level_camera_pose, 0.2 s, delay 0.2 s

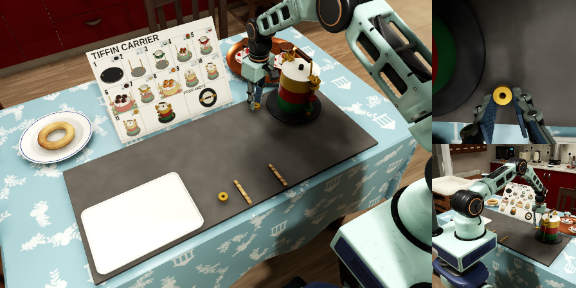R 118 789 866, 0 100 1, -70 1 -72, 26. Base. Camera 829, -2 76 65, 100 2 0
R530697467500600501430501428026 B500500500

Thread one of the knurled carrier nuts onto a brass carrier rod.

R530691467500600501430501428018
